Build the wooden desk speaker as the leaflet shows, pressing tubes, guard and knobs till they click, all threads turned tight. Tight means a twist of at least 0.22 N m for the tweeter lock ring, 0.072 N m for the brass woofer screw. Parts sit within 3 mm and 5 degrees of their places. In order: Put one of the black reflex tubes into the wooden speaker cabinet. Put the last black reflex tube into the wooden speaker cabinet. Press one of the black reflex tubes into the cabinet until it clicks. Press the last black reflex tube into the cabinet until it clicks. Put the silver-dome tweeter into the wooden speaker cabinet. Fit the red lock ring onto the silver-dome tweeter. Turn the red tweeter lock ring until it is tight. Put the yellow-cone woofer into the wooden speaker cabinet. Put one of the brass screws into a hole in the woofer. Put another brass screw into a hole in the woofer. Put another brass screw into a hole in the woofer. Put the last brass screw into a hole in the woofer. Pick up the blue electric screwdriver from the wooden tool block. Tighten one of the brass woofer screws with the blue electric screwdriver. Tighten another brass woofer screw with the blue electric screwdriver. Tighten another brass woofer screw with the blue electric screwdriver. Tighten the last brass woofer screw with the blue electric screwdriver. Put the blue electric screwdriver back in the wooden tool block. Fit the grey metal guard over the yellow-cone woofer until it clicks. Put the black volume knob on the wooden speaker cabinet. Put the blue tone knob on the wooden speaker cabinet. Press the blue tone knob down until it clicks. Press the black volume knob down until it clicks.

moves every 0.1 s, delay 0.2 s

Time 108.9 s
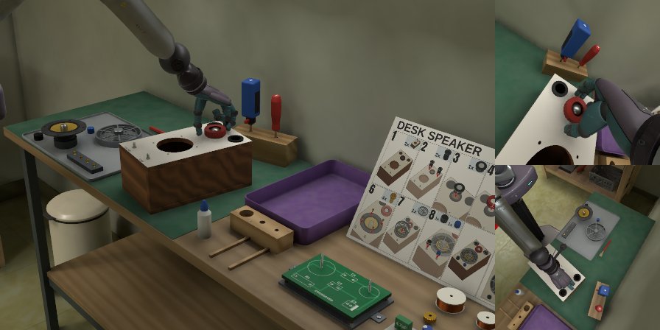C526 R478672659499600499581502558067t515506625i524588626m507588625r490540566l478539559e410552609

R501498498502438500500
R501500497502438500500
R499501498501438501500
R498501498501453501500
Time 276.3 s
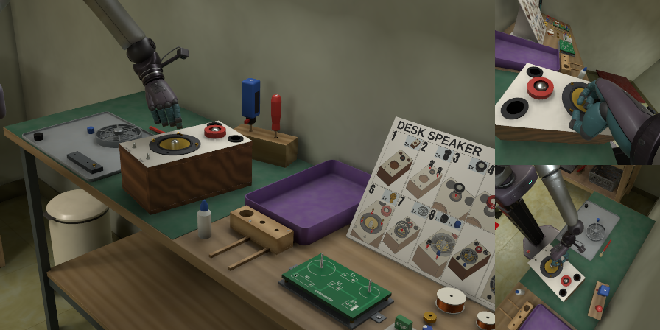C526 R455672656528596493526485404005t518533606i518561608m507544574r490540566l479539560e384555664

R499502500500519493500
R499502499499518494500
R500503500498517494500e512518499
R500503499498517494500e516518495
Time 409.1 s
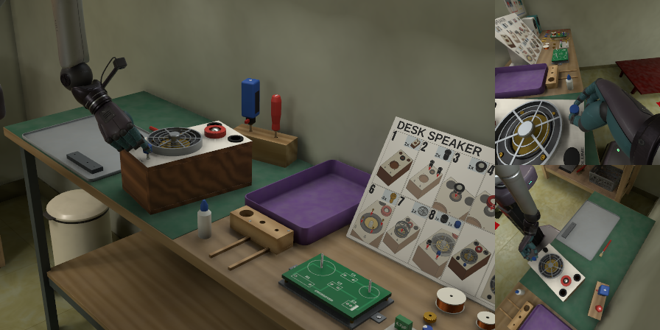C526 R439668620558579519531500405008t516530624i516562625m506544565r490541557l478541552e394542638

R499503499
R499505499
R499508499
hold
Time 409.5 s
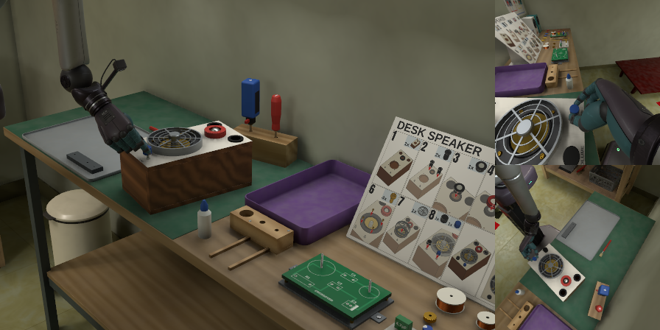C526 R438669620558579519531500405008t516530624i516562625m506544565r490541557l478541552e395543639

hold
hold
R499500499
hold
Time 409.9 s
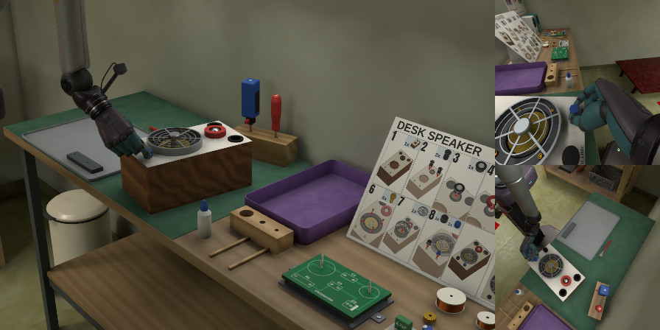C526 R439672620558579519531500405008t516530624i516562625m506544565r490541557l478541552e397545639

hold
Rt499508498r500501500
hold
hold
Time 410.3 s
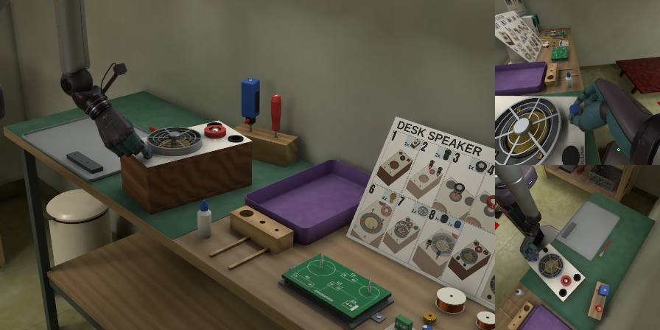C526 R439672620558579519531500405008t516530624i516562625m506544565r490541557l478541552e397546639

Rt500504499i501497499
Rt501500500i500499500r500499500
Rt500498500i500502500
Rt500496500i500504500
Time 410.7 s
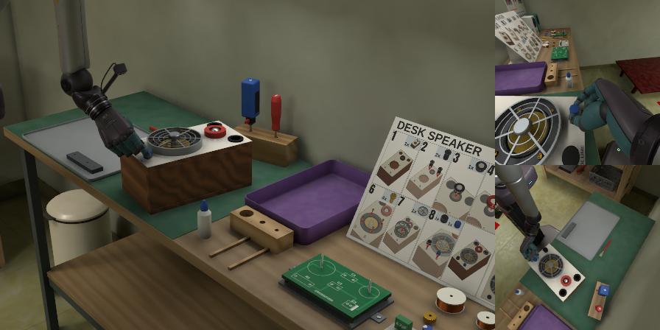C526 R439672620558579519531500405008t516530624i516562625m506544565r490542557l478541552e397546639

Rt500492500i500508500m500500502r500500502l500500502
Rt499494500i499507500m500499505r500498503l501498503
Rm500500506r500499506l501497503
Rm500500506l501498503
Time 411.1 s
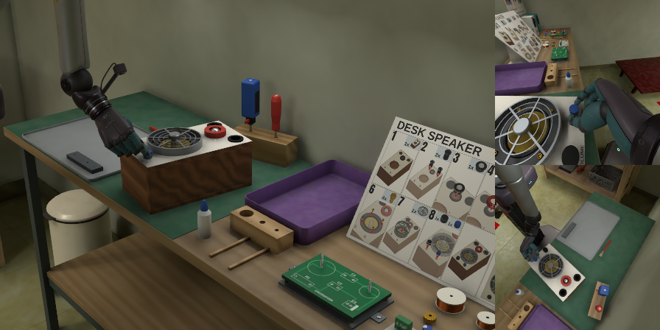C526 R438672620558579519531500405015t516526624i516567625m506544565r490541558l478541552e397546639

Rm500500504r500500504l500499503
Rm500500502
Rm500500502r500500502l500500502
hold
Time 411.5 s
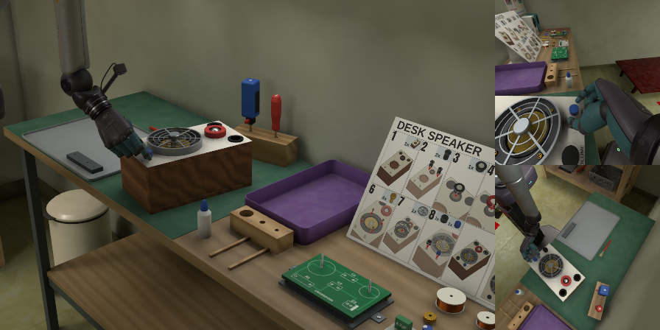C526 R438672620558579519531500405021t515522624i515572625m506543573r490540564l479538557e397546639

R500494500500500501500l501500501
R500485500498500503500r500500501l500501501
R500481500495501506500
R500486501492502511500
R501492502489502515500
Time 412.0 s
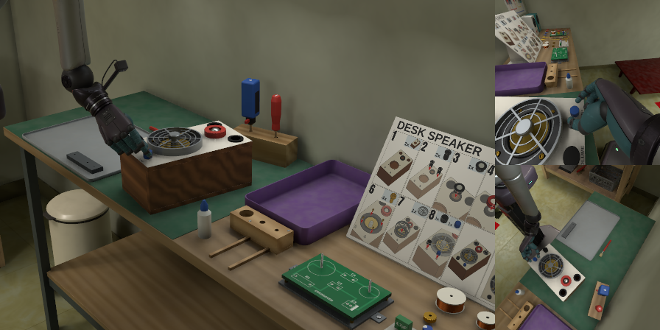C526 R439669620556581517531499405021t515522624i515572625m506543574r490540566l479539559e395543639

R502496503488502517500
R502497503488502518500
R502497503488502518500
R501497502488502517500
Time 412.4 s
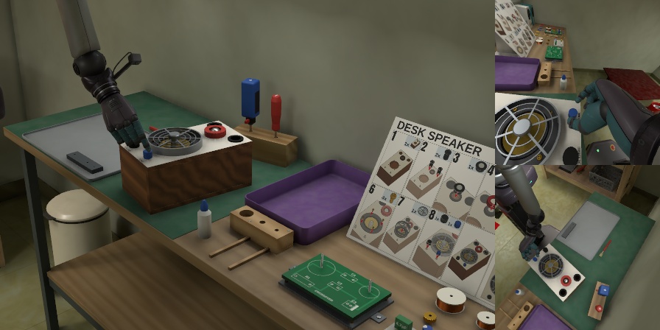C526 R439666621542591505529492405021t515522624i515572625m506543574r490540566l478539559e389538639

R501498502488502516500
R500499501490502514500
R500499501493501511500
R500499500495501508500
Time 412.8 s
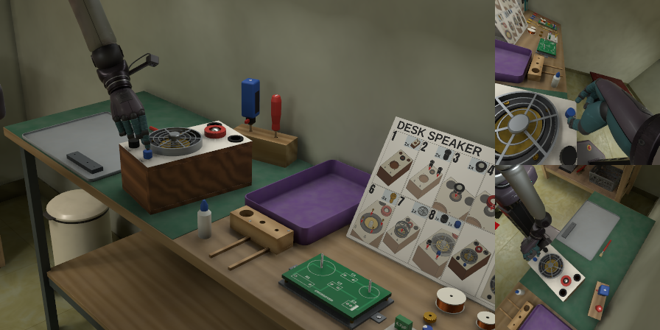C526 R439666621523597490529484406021t515522624i515572625m506543574r490540566l478539559e390538637

hold
hold
hold
hold
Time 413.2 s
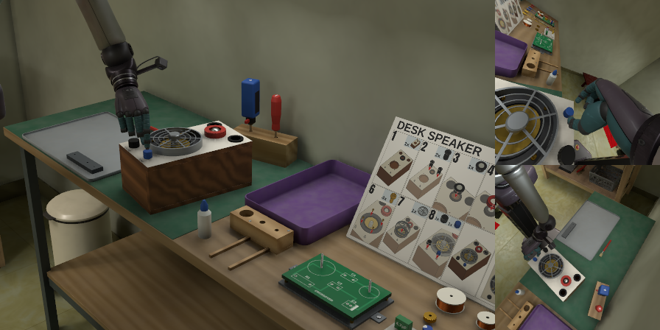C526 R439666621514598484530481406021t515522624i515572625m506543574r490540566l478539559e392539636

Rt504502501i500504500m500500501
Rt528515498i500521500m499500514r500500505l501500501
Rt548536486i503547490m497529546r498510535l500500516
Rt548554468i508559478m496582545r494552554l493522541
Rt522562456i509546476m499602516r493596531l482563538
Rt495551461i508523484m501579487r495590502l481581509
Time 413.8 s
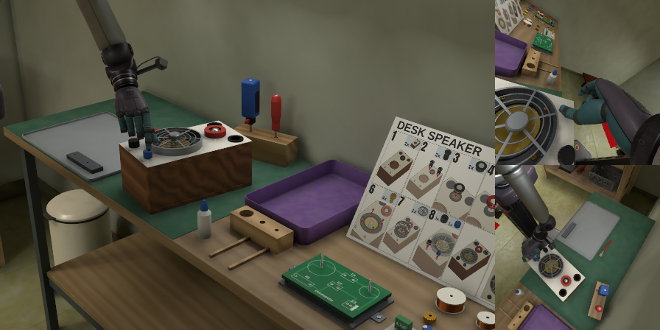C526 R439666621514598484530481406021t553543619i516604622m505553607r490541587l479538568e393539636

Rt486530476i505509492r498557478l485559489
Rt494510492i501500501m501507494l496520490
Rt497494505i495478517m499480511r500498501l498502498
Rt493478513i491445528m499433515r502456519l502482511
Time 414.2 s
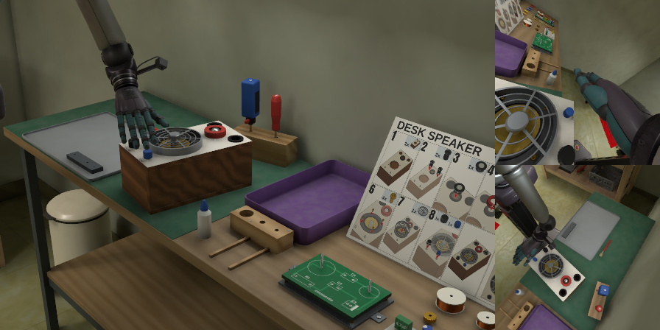C526 R439666621514598484530481406028t562600576i525639602m504646609r483637606l460614593e393539636

Rt481465513i492421521m501404483r505412503l512442507
Rt470455502i497431507m502421458r507411465l518427481
Rt472463494m503462456r506444447l515443461
Rt481478495l509479463
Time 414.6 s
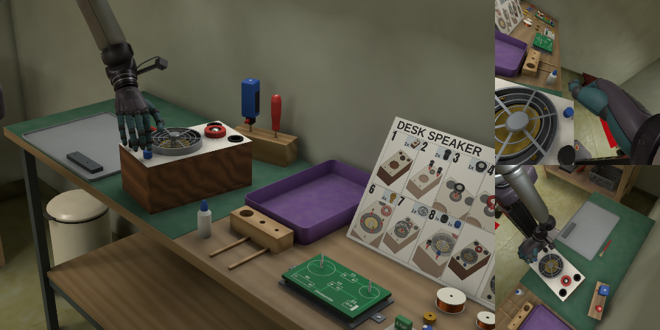C526 R439666621514598484530481406000t547576589i516576629m504563612r485575616l466578604e393539636

Rt492490496i500495499m500498493l504497483
Rt496497498i500498499m500499495l501499494
R500502499i500497499m500500496r500500499l500500496
R500505499t498498499
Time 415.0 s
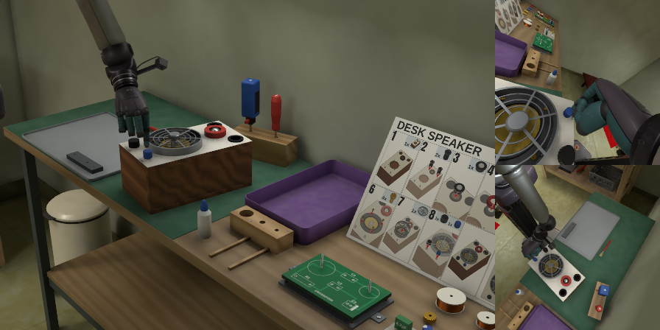C526 R439666621514598484530481406000t524546582i517551625m506543578r490540567l478539563e393539636

R500508499
R500508499
R500508499t499500499
R500510499
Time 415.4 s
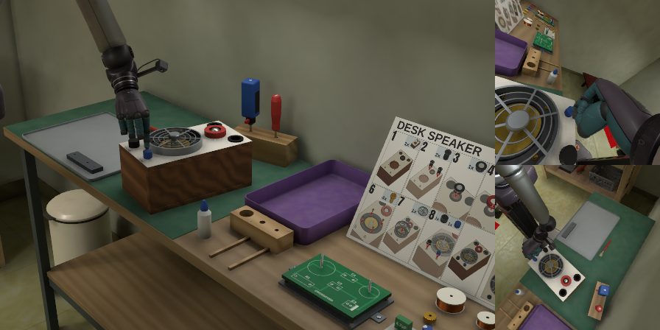C526 R439668621514598484530481406000t522544581i517547624m506544574r490541566l477539560e393541637

R499513500
R499517500
R499519500i500502501
hold
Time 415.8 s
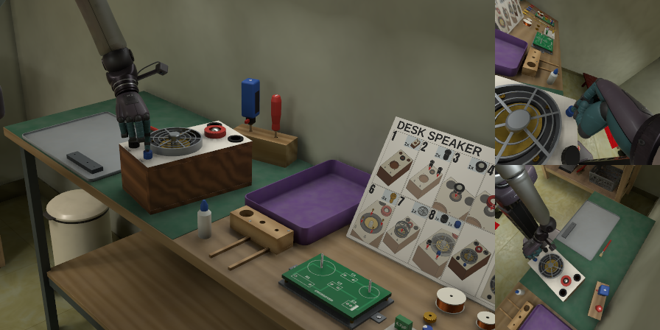C526 R439669621515597484529480407000t521544580i517547624m506544574r490541566l477539560e395542638

R499515500
R499508500i499503501
R499504500
R499504500i499503501
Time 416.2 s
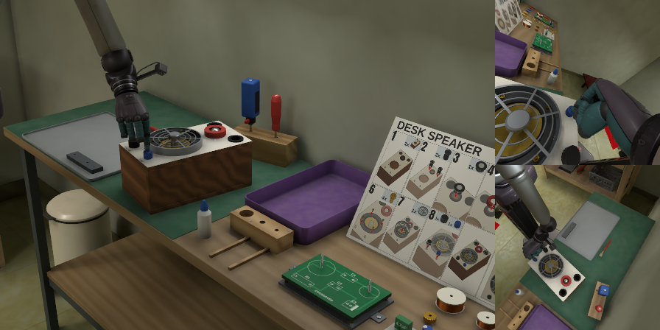C526 R439669621516597483529479407000t521544580i518546624m506544574r490541566l477539560e395543639

hold
hold
hold
R494493506
R488485515
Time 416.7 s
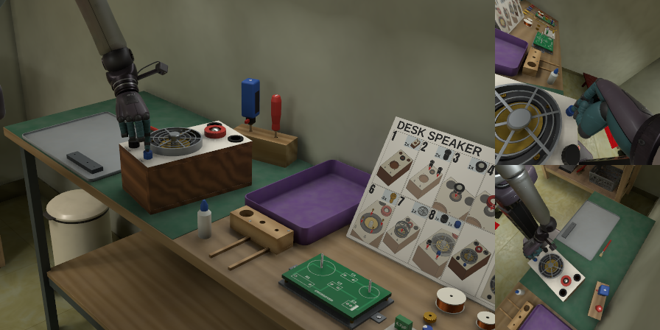C526 R439669621515598484530480407000t521544580i517548625m506544574r490541566l477539560e394542638

R479484529501499500500
R473491538i500499500
R474499538500499500500i500498499
R480503530
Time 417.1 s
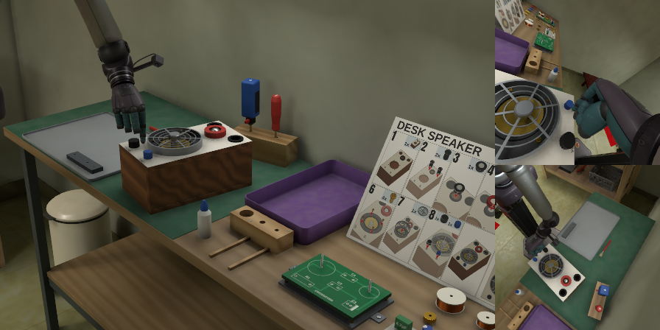C526 R435665628515598485530481407000t521544580i517550625m506544574r490541566l477539560e391539638

R488503517
Ri500499500
Ri500498500
Ri500499500
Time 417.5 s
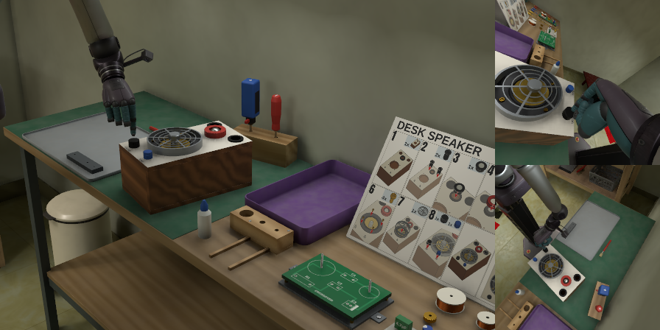C526 R428666638515598484531481407000t521544580i517548624m506544574r490541566l477539560e389540644

Ri500501500
hold
hold
R500503499i500502501
R500507500i500502501
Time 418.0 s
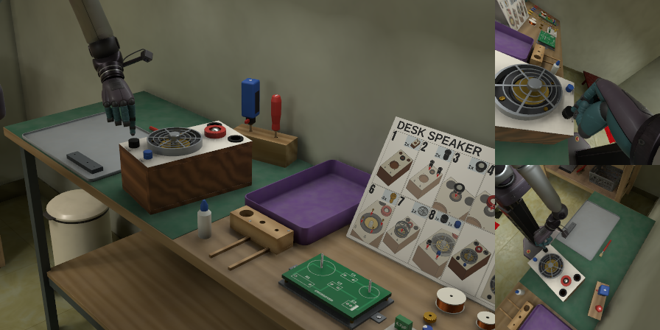C526 R428666638515598485531481407000t521544580i518546624m506544574r490541566l477539560e389540644

R500508500
R500508500
R499509499
R499512498
